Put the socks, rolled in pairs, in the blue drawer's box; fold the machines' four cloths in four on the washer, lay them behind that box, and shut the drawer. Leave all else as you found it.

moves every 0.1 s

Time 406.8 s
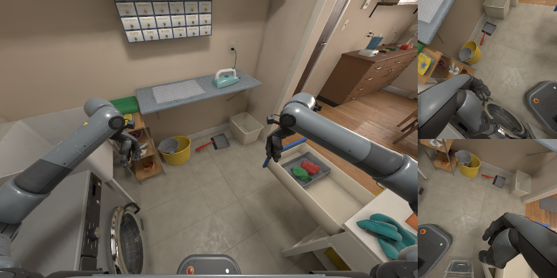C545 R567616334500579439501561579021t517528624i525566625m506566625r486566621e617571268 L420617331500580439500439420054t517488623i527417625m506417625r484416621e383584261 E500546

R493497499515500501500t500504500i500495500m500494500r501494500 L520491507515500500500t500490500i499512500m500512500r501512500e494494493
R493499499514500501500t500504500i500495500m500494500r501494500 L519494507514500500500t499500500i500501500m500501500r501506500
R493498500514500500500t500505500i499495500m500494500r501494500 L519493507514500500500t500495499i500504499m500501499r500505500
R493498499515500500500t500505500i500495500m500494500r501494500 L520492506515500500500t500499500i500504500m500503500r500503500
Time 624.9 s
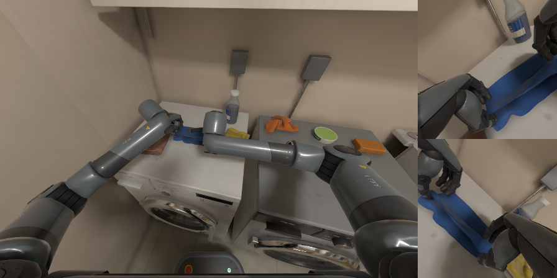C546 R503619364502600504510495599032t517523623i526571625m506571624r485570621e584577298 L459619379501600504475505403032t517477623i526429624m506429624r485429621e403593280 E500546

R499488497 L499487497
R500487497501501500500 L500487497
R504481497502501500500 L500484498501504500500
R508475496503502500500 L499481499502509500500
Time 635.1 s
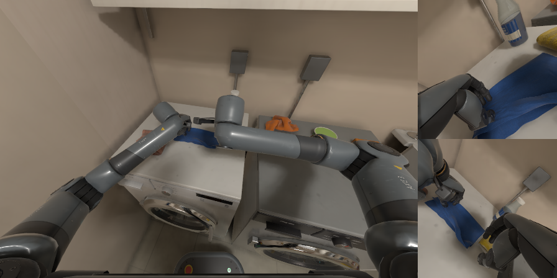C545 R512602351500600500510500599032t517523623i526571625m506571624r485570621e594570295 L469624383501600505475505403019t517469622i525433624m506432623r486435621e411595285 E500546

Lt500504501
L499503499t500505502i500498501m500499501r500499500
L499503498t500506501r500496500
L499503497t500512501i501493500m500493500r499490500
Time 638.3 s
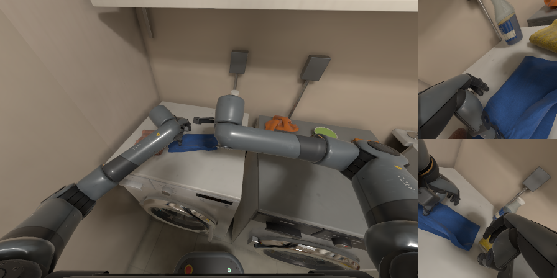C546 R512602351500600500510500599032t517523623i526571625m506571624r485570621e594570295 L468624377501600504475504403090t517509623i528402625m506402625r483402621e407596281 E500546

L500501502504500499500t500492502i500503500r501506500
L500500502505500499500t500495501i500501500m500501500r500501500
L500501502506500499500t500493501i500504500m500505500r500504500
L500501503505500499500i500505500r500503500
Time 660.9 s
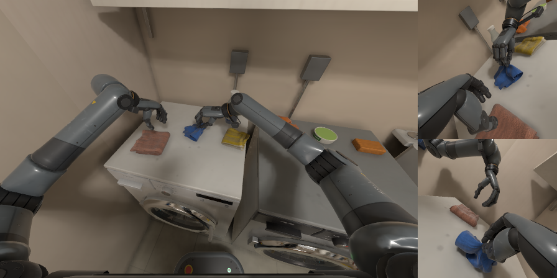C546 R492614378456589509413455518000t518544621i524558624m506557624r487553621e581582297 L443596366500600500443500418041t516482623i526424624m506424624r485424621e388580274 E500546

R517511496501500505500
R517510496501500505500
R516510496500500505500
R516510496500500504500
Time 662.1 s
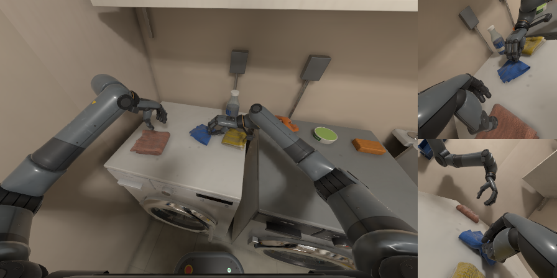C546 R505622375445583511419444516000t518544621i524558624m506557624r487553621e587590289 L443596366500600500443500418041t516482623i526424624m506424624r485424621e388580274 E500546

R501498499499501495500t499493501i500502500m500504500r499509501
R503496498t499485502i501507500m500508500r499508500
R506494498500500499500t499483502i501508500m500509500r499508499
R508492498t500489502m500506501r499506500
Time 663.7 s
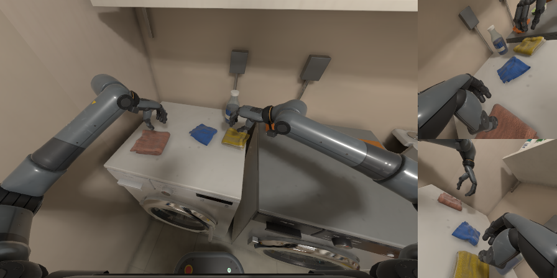C546 R531600363471592525430462560022t517528624i525566624m506566625r486565621e618568267 L443596366500600500443500418041t516482623i526424624m506424624r485424621e388581274 E500546

R521489488498516498500
R521489488498515498500
R520490489498514498500
R512494494499509499500
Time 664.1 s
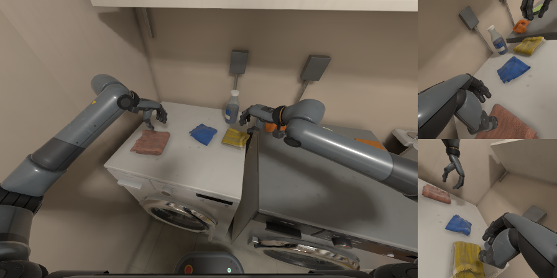C546 R541595358480594528445465576022t517528624i525566624m506566625r486565621e623564258 L443596366500600500443500418041t516482623i526424624m506424624r485424621e388581274 E500546

R504498498
hold
hold
R513500504499506499500t500497500i500502501m500502500r500503500
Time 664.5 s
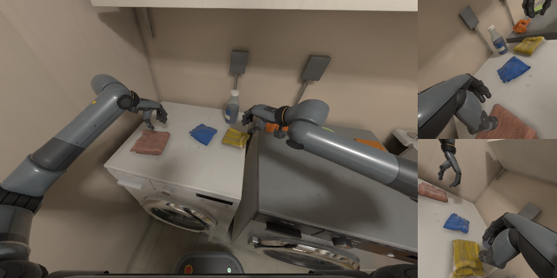C546 R542594357481594529447465577022t517528624i525566624m506566625r486565621e623564257 L443596366500600500443500418041t516482623i526424624m506424624r485424621e388580274 E500546

R526500507498511499500t500495500i500505501m500505500r500505500
R531500508498513500500i500504500
R531500508499513500500r500503500e503491492
R531500508498513499500e503494492
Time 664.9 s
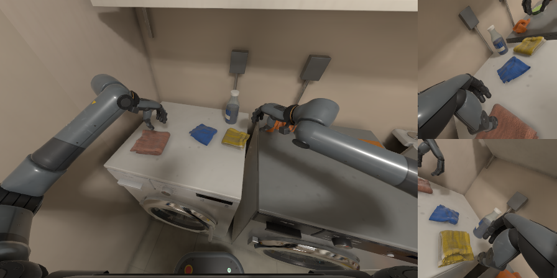C546 R553594360486595529460468586030t517523624i526570625m506570625r485570621e624561253 L443596366500600500443500418041t516482623i526424624m506424624r485424621e388581274 E500546

R530499509498513499500e502498494
R529500509498513499500e501498497
R530501510498514499500e501497498
R529501511498514499500e500502500
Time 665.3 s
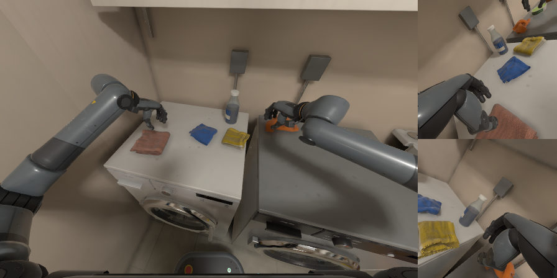C546 R568594364494596528480471594031t517523624i526570625m506571625r485571621e625559252 L443596366500600500443500418041t516482623i526424624m506424624r485424621e388580274 E500546

R528502512498514500500e498505505
R527502513497514500500
R527503514497515500500
R527502514497515500500
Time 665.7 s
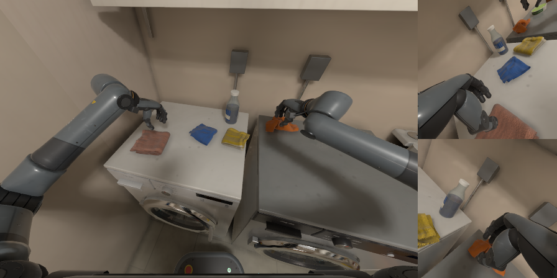C546 R581595370499597525501475597031t517523624i526570625m506571625r485571621e624562254 L443596366500600500443500418041t516482623i526424624m506424624r485424621e388580274 E500546

R528502514497514499500
R528503514496514499500
R526503513497514500500
R515501508499509500500
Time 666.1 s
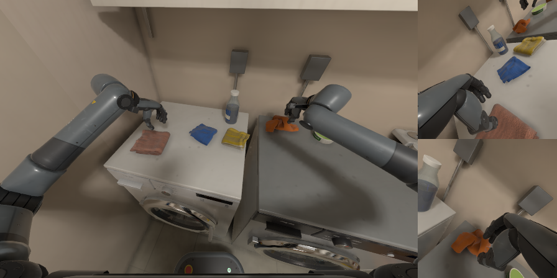C546 R593597376504598520522480595031t517523624i526570625m506571625r485571621e622565260 L443596366500600500443500418041t516482623i526424624m506424624r485424621e388580274 E500546

hold
hold
hold
R493509507t500498500i500502500m500501500r500502500
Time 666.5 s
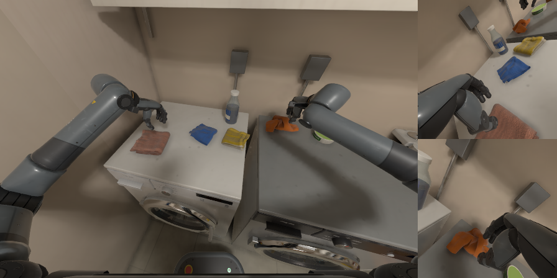C546 R594596376505598520524480595031t517523624i526570625m506571625r485571621e622565260 L443596366500600500443500418041t516482623i526424624m506424624r485424621e388580274 E500546

R486519514t500497500i500503500m500502500r500503500
R483524517
R483523517
R483522516500500500500
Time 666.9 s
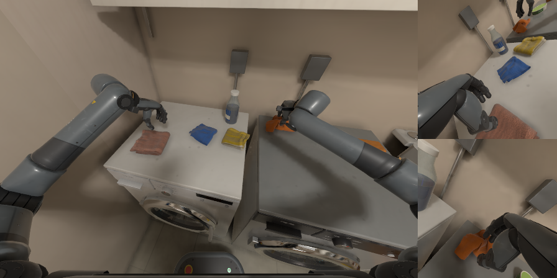C546 R587606383505598519524480595036t517521624i526573625m506573625r485573621e616573267 L443596366500600500443500418041t516482623i526424624m506424624r485424621e388580274 E500546

R484522514
R490522509
R496522504
R500523502e497507500
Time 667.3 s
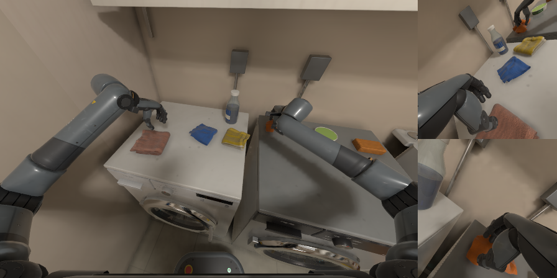C546 R583616387505598519524480595036t517520624i526573625m506573625r485574621e612579272 L443596366500600500443500418041t516482623i526424624m506424624r485424621e388580274 E500546

R500522501
R500517501
R500513500
R500511500
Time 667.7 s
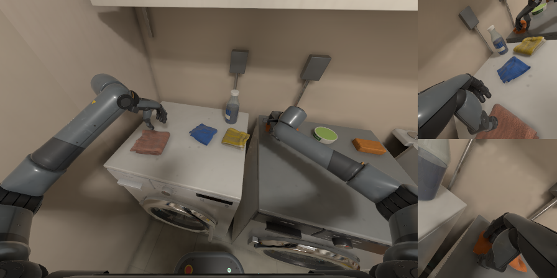C546 R583623388505598519524480595036t517520624i526573625m506573625r485574621e611581272 L443596366500600500443500418041t516482623i526424624m506424624r485424621e388580274 E500546

R500510500
hold
hold
R501507501
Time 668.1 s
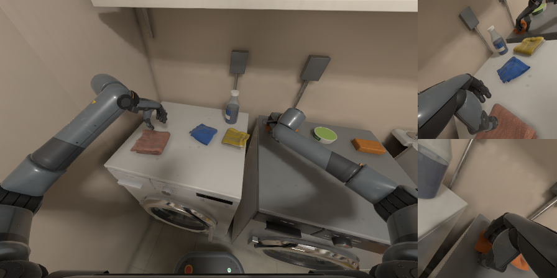C545 R583625388505598519524480595035t516521623i526573625m506573625r485574621e611582272 L443596366500600500443500418041t516482623i526424624m506424624r485424621e388580275 E500546

hold
Rt500502500i500497500m500498499r500497500
R501505501t501504500i500498500r501493500
R501503502t501509499i500496499m500497499
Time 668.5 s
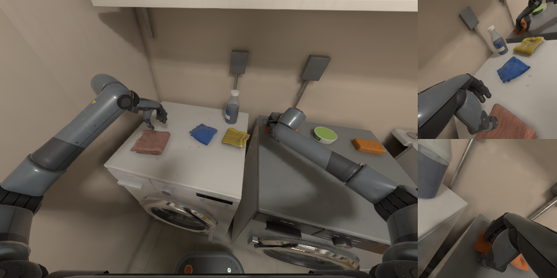C545 R583625388505598519524480595032t517522623i526571625m506571624r485569621e611582272 L443596366500600500443500418041t516482623i526424624m506424624r485424621e388580274 E500546

R501502503t502517496i499492498m500495499
R501502503t502524493i499487497m500492498r500498500
R501500502t502521493i499488497m500492498r500498500
R500499501i499491498m500494499r500497500
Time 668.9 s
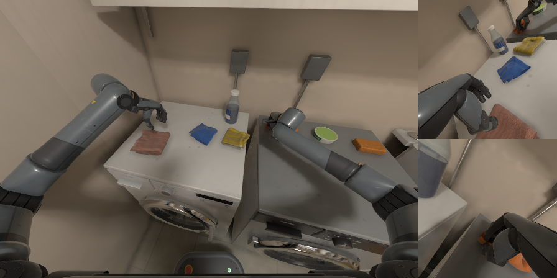C546 R583625389505598519524480595001t518544618i525560622m506564622r486566621e610582272 L443596366500600500443500418041t516482623i526424624m506424624r485424621e388580274 E500546

R500499502t501507498i500494499m500495500r500496500
Rt501508498i499493499m500495500r500496500
R501500502t501509497i499492498m500495499r500496500
Rt501510496i499490497m500494498r500496500
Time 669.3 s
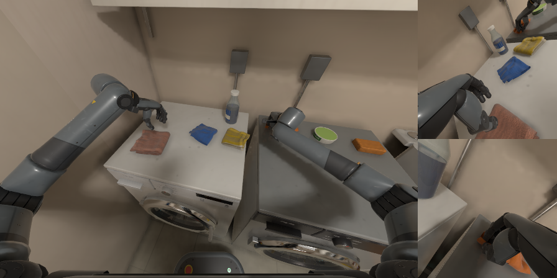C546 R583625389505598519524480595000t519544619i525560623m506561623r486561621e610582273 L443596366500600500443500418041t516482623i526424624m506424624r485424621e388580274 E500546

R501501501t501511496r500496500
R501501502i499489497m500494499
Rt501512495i499489496m500494498r500498500
R500501502i499488496m500493498r500498500
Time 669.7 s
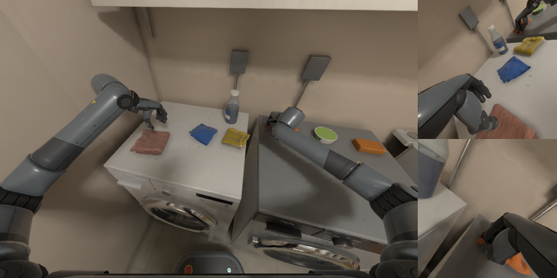C546 R584625390505598519524480595000t518544619i525560624m506560624r486558621e609582273 L443596366500600500443500418041t516482623i526424624m506424624r485424621e388580274 E500546

Rt501513495i499488496r500498500
hold
Ri499487496
R500499500t501514494i499486495m500493497r500499500
R500493499
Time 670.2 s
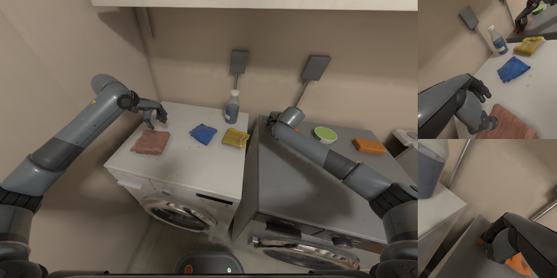C546 R583625390505598519524480595000t518544620i525560624m506560624r487556621e609582273 L443596366500600500443500418041t516482623i526424624m506424624r485424621e388580274 E500546

R500485498r500499500
R500481497r500499500
R500480497m500492497
R500481497
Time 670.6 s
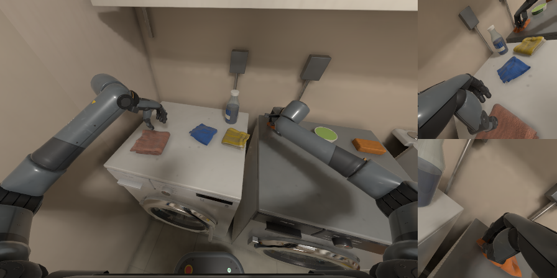C546 R583617389505598519524480595000t518544620i525560624m506559624r487555621e611580273 L443596366500600500443500418041t516482623i526424624m506424624r485424621e388580274 E500546

R500481497
R500482497i499486495e505489499
R499483497
R500489498t501515494
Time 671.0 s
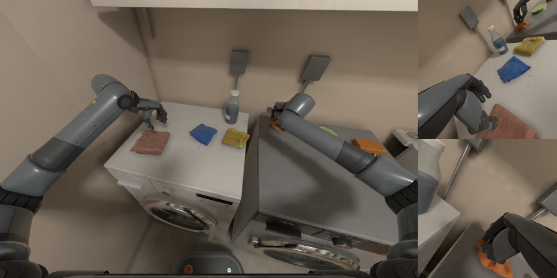C546 R583609388505598519524480595000t518544620i525560625m506559624r487555621e613576273 L443596366500600500443500418041t516482623i526424624m506424624r485424621e388580274 E500546

hold
Rm500492497r500499500
Rt501515493i499485494
Rm500491496
Rt501516493r500499500
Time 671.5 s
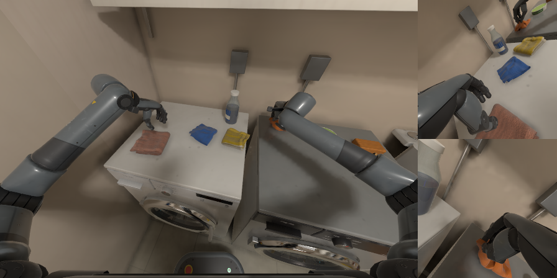C546 R583609388505598519524480595000t518545620i525560625m506559625r487554621e613575273 L443596366500600500443500418041t516482623i526424624m506424624r485424621e388580274 E500546

Re502493501
Re505486500
R501499500e505484501
R501488495501499500500e507489494
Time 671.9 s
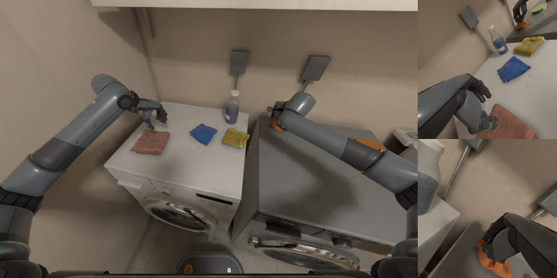C546 R583609388505598519524480595000t518545621i525560625m506559625r487553621e614571273 L443596366500600500443500418041t516482623i526424624m506424624r485424621e388580274 E500546

R503475488503497499500
R504469484505497499500
R503468484505497499500
R503467485504497499500
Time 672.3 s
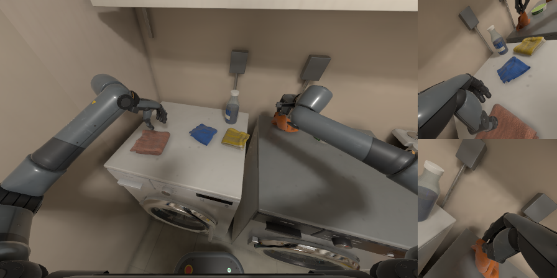C546 R585595382506596527519473594000t518545621i525561625m506559625r487553621e619565267 L443596366500600500443500418041t516482623i526424624m506424624r485424621e388580274 E500546

R503468485504497499500
R502469484505496499500m500491496
R501469483505496500500
R500470480505496500500i499484494
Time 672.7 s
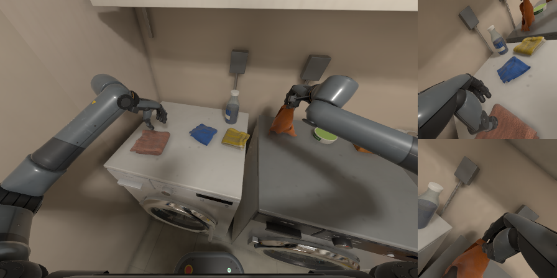C546 R585581375505594534514465593000t518545621i525561625m506559625r487553621e623556258 L443596366500600500443500418041t516482623i526424624m506424624r485424621e388580274 E500546

R497472477506496500500
R495473475506495500500e504456467
R495473474506495500500e496436463
R493476476506495500500e482419464
